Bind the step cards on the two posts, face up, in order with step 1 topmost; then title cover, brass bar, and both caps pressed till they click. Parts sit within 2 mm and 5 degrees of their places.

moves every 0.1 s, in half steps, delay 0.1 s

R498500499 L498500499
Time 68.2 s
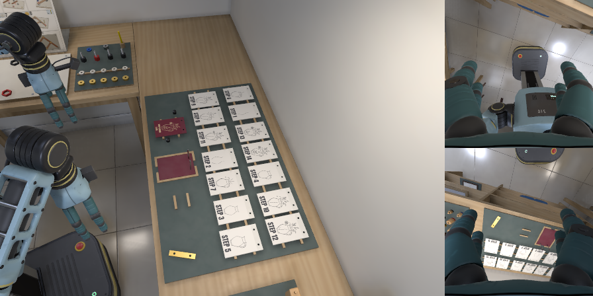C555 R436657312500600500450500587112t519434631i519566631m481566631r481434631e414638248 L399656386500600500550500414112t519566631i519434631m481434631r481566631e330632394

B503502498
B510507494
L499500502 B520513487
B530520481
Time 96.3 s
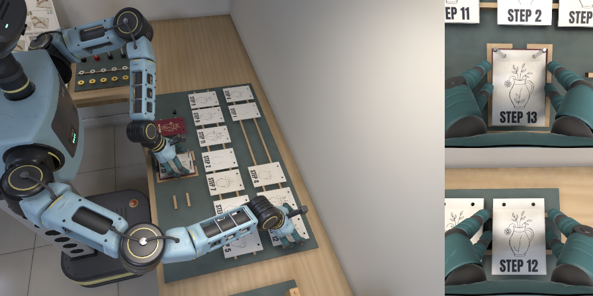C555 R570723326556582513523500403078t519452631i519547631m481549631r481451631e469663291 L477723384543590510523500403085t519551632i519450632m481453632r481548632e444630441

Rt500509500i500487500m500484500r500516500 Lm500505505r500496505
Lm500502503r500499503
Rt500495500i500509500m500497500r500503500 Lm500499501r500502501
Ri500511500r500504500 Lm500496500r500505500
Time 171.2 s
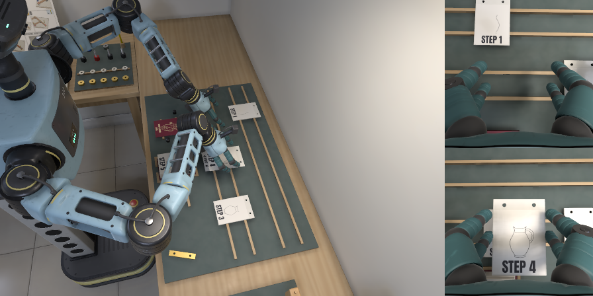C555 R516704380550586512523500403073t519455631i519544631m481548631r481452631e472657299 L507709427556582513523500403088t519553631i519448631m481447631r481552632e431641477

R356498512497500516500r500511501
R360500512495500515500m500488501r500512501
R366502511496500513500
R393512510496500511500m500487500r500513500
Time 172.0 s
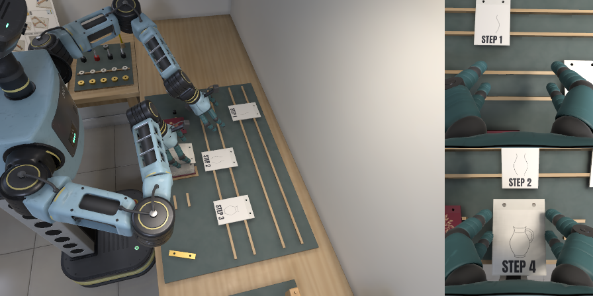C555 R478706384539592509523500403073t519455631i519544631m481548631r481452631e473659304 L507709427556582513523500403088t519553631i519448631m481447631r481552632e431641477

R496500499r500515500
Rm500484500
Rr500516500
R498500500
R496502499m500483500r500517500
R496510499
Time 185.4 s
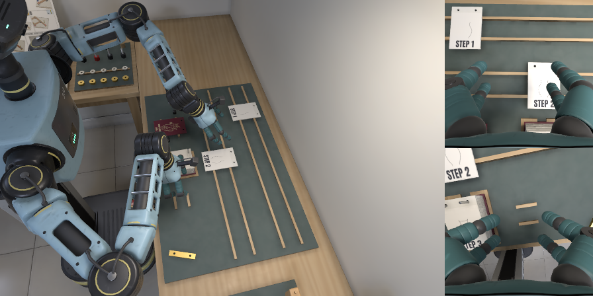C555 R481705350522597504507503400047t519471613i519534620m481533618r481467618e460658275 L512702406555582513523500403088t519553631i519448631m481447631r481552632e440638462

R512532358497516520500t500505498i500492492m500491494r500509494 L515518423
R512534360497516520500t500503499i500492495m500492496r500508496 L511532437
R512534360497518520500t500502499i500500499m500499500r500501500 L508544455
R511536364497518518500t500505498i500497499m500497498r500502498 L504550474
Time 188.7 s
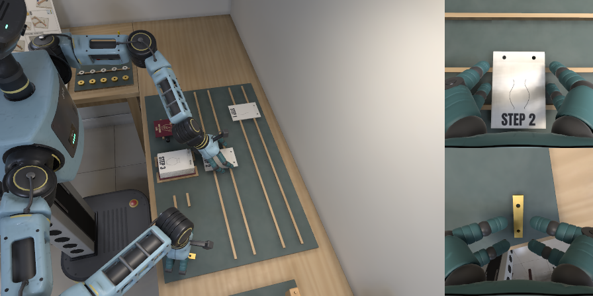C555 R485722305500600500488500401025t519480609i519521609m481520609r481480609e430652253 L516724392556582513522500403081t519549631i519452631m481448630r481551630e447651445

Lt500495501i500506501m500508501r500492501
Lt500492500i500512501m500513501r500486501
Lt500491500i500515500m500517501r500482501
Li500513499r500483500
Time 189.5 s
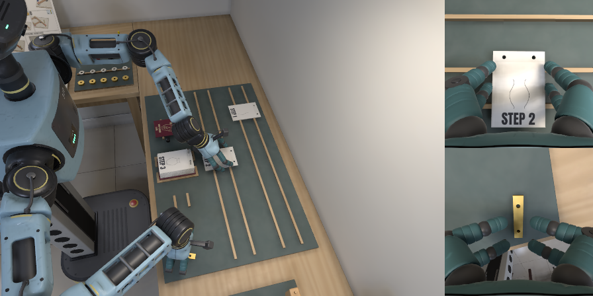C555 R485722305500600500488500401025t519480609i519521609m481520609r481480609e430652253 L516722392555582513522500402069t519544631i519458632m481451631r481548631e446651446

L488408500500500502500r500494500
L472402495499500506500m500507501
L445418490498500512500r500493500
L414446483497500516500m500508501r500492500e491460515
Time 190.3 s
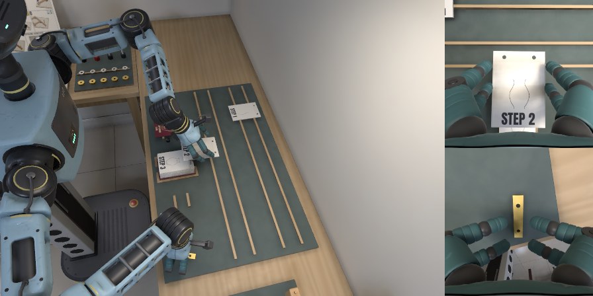C555 R485722305500600500488500401025t519480609i519521609m481520609r481480609e430652253 L496702388547588510522500403074t519545631i519455631m481452631r481548631e444638452

L396514480497500516500m500511500
L423522487498500514500m500511500r500489500
L452524494r500488500
L476518498m500512500
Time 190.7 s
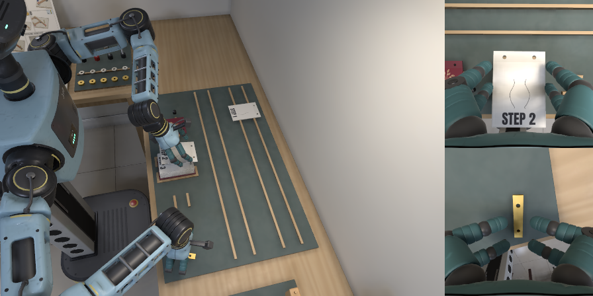C555 R485722305500600500488500401025t519480609i519521609m481520609r481480609e430652253 L479705384540591509522500403074t519545631i519455631m481453631r481548631e444638453

Lr500487500
Lm500513500
Lr500486500
Lm500514500
Lr500485500
L496502501
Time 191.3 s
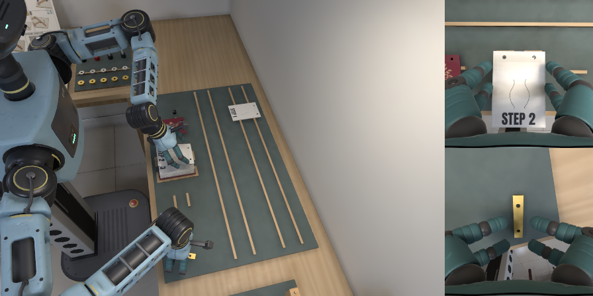C555 R485722305500600500488500401025t519480609i519521609m481520609r481480609e430652253 L478707384538592509523500403074t519545631i519455631m481452631r481548631e444639453

L496506501500498500500m500515500r500484500
L494522501
L496538501m500516500r500483500
L496548501
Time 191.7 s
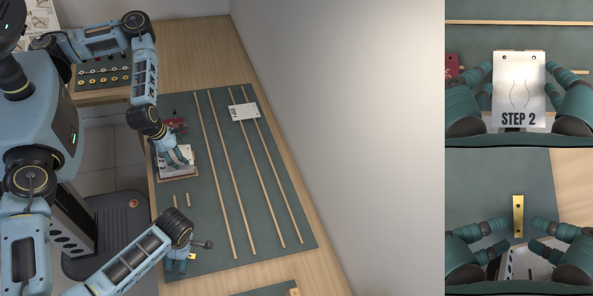C555 R485722305500600500488500401025t519480609i519521609m481520609r481480609e430652253 L477709384538592509523500403074t519545631i519455631m481453631r481548631e444640452

L498546502m500517500
L498530502r500482500
Lm500518500
Lr500481500
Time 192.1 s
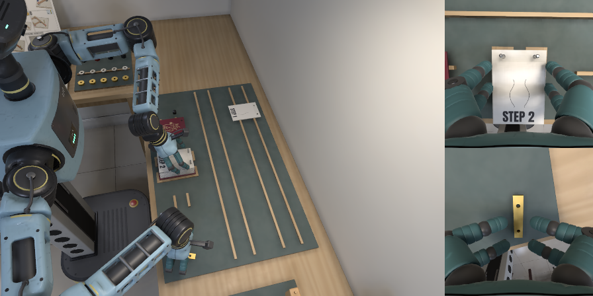C555 R485722305500600500488500401025t519480609i519521609m481520609r481480609e430652253 L477716384538592510523500403074t519545631i519455631m481453631r481547631e445643451

L498500502
Lm500519499r500481500
Lr500480499
Lm500520499
Lt500507500i500493500m500513501r500486501
Lt500519500i500481500m500500505r500500505
Li500482500m500496505r500503505
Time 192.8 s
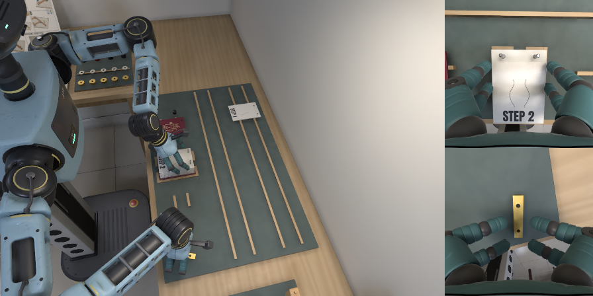C555 R485722305500600500488500401025t519480609i519521609m481520609r481480609e430652253 L477716384538592509523500403080t519548632i519452631m481452631r481548631e445644451

Lm500494503r500506503
Lm500492501r500508501
Lm500489497r500511497
Lm500490496r500510496
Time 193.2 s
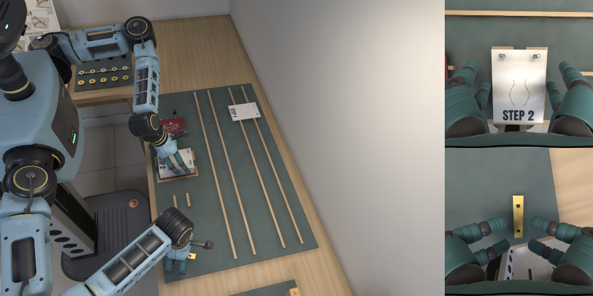C555 R485722305500600500488500401025t519480609i519521609m481520609r481480609e430652253 L477716384538592510523500403111t519564631i519436631m481445635r481555635e445644451

hold
hold
Lr500502499
hold
hold
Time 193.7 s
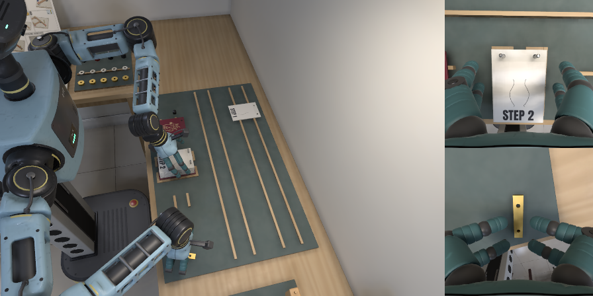C555 R485722305500600500488500401025t519480609i519521609m481520609r481480609e430652253 L477716384538592510523500403112t519564631i519436631m481437631r481563631e445644451

L498474502t500489500i500512500m500511500r500489500
L503448507t500497501i500505502m500505502r500495502
L520426524t500498500i500503500m500503500r500497500
L541424546t500497499i500503499m500503499r500497499
L567444572t500498499i500502499m500502499r500499499
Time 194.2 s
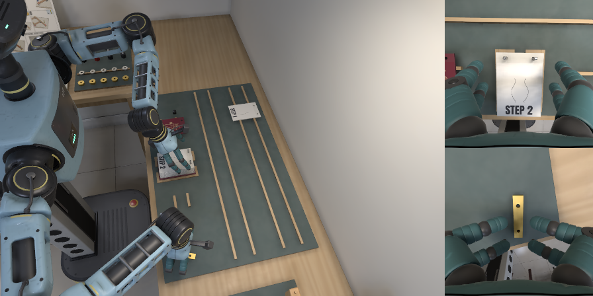C555 R485722305500600500488500401025t519480609i519521609m481520609r481480609e430652253 L478709385538592509523500403101t519559632i519442632m481442632r481557632e444640453

L583470594t500497499i500503499m500503499r500498499
L596492604500500498500t500498500i500501500m500501500
L597500608501500496500t500496501i500506501m500506501r500494501
L597502608501500492500t500497500i500503500m500503500r500497500e479506541
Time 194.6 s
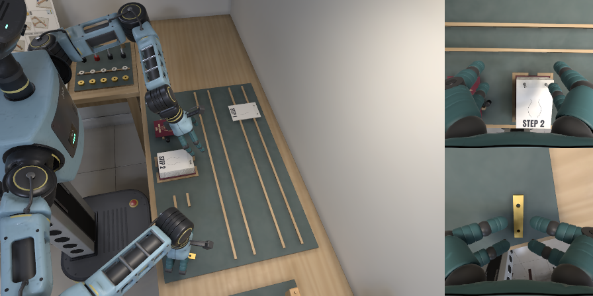C555 R485722305500600500488500401025t519480609i519521609m481520609r481480609e430652253 L491703398538592509523500403095t519556631i519445631m481445631r481555631e440638462

L597502608502500488500t500497501i500505501m500505501r500495501
L597506608502500486500t500499499i500500499m500500499r500500499
L597508608504500487500t500498500i500504500m500504500r500496500
L595516608504500487500t500502499i500499499m500498499r500501499
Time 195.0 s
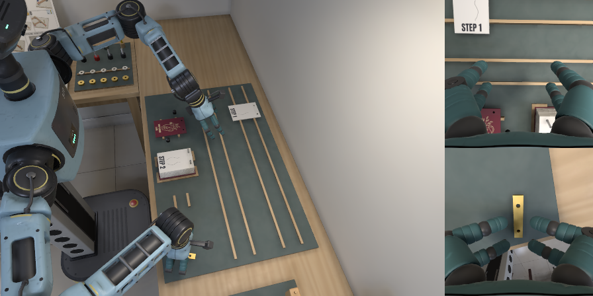C555 R485722305500600500488500401025t519480609i519521609m481520609r481480609e430652253 L508703416542590510523500403087t519552632i519449632m481449632r481551632e437640469

L595520608504500487500t500501500
L595524606502500486500
L593526606502500486500m500499500
L592528603503500484500
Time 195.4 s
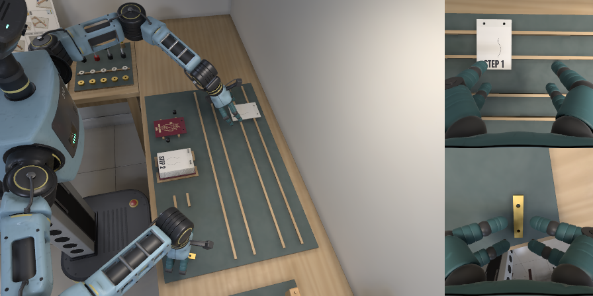C555 R485722305500600500488500401025t519480609i519521609m481520609r481480609e430652253 L525706434547587511523500403088t519553631i519448631m481448631r481552631e436644470

L585532596504500487500
L563542570504500487500
L537546543
L515536519501500492500
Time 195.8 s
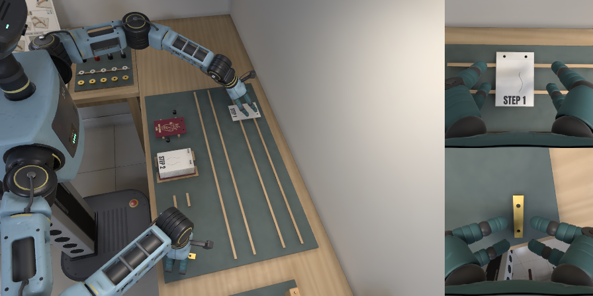C555 R485722305500600500488500401025t519480609i519521609m481520609r481480609e430652253 L540712450553584512523500403089t519553631i519448631m481448631r481552631e439651467

L503520505
hold
hold
hold
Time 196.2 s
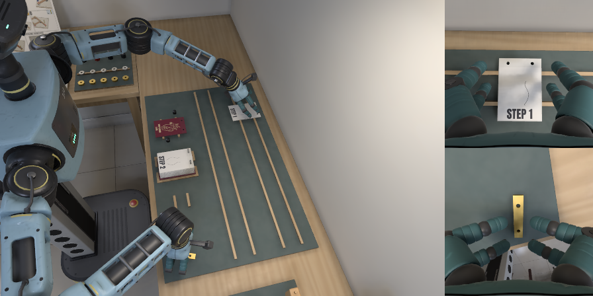C555 R485722305500600500488500401025t519480609i519521609m481520609r481480609e430652253 L542716453556582513523500403089t519553631i519448631m481448631r481552631e439654466

hold
hold
L494514499
L492530497
L490542496
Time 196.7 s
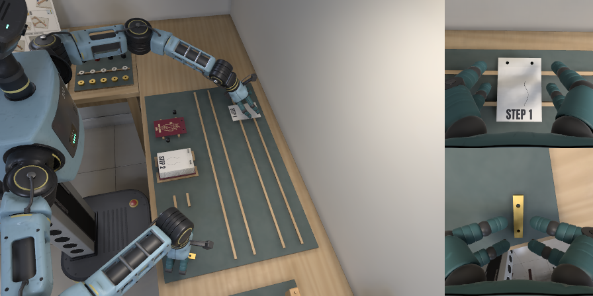C555 R485722305500600500488500401025t519480609i519521609m481520609r481480609e430652253 L542718452556582513523500403089t519553631i519448631m481448631r481552631e439654466

L494540499
L496528499
hold
hold
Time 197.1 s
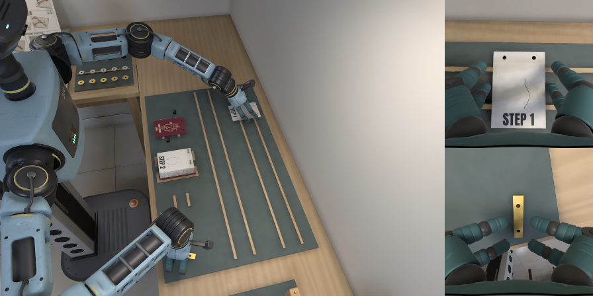C555 R485722305500600500488500401025t519480609i519521609m481520609r481480609e430652253 L541724452556582513523500403089t519553631i519448631m481448631r481552631e439657465

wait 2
Lt500495500i500506500m500505500r500494500
hold
Li500506500m500506500
Lt500496500m500506501r500495501
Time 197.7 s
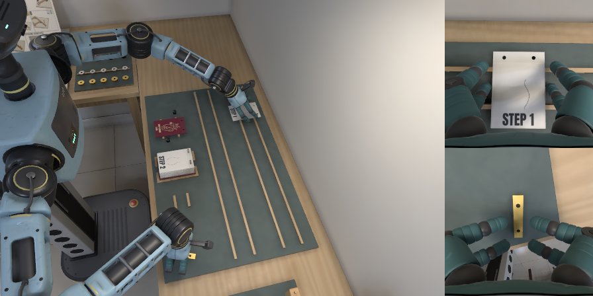C555 R485722305500600500488500401025t519480609i519521609m481520609r481480609e430652253 L541724452556582513523500403082t519549631i519451631m481448631r481551631e439657465

Lt500498500i500505501r500494501
Lt500494500i500510500m500511501r500488501
Lt500491500i500515500m500517501r500482500
Li500513499m500517500
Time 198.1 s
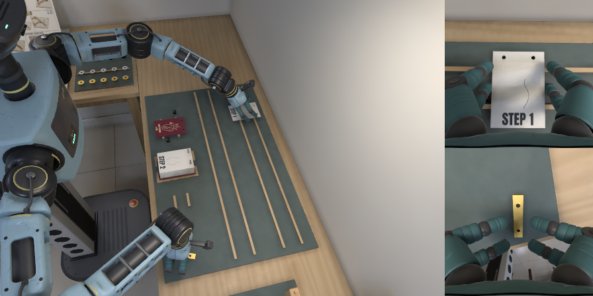C555 R485722305500600500488500401025t519480609i519521609m481520609r481480609e430652253 L541723452556582513523500403069t519544631i519459631m481451631r481548631e439657465

L498492502t500503500i500493500m500505500r500498500
L496472501t500506500i500489500r500498500
L488446490m500506500
L468426472m500507500r500496500
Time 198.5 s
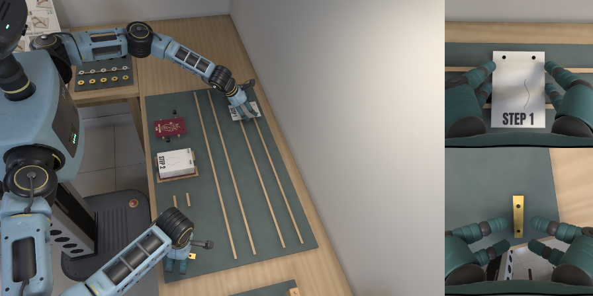C555 R485722305500600500488500401025t519480609i519521609m481520609r481480609e430652253 L541722452556582513523500403070t519544631i519458631m481451631r481548631e439657465

Re502500500 L446428448r500495501e482446531
L424444424m500507500r500494501
L411462407500500502500m500507501r500493501
L404474400499500508500m500508501r500492501
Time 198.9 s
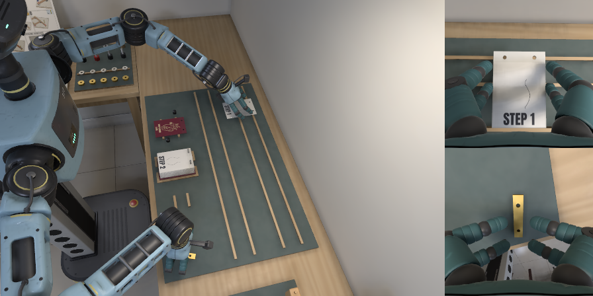C555 R485722305500600500488500401025t519480609i519521609m481520609r481480609e430652253 L532711443556582513523500403074t519545631i519455631m481453631r481549631e436648471

L402476398498500512500r500491501
L402476398498500514500m500509500r500491500
L402476396496500513500r500490500
L402478396496500513500r500489500
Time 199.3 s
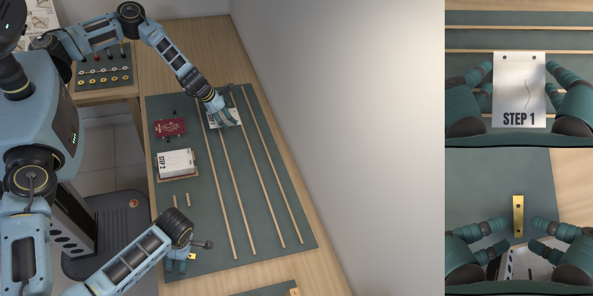C555 R485722305500600500488500401025t519480609i519521609m481520609r481480609e430652253 L516706425552584513523500403074t519545631i519455631m481453631r481549631e435643472

L400482397496500513500m500510500
L400486397498500514500r500489500
L400492395498500512500m500511500r500488500e524484453
L400498395498500514500m500512500e528488444
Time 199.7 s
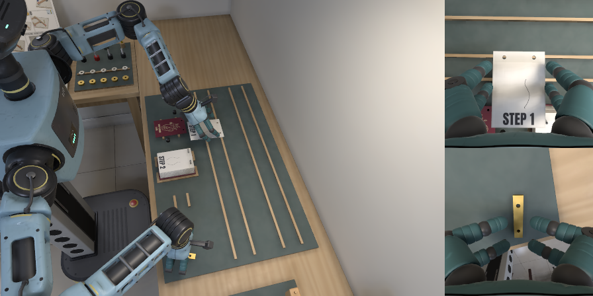C555 R485722305500600500488500401025t519480609i519521609m481520609r481480609e430652253 L500704408546588511523500403074t519545631i519455631m481452631r481548631e437640468

L402500396496500513500r500487500e526488444
L402500400496500513500m500513500e527498436
L415506414496500511500
L436518436m500514500r500486500
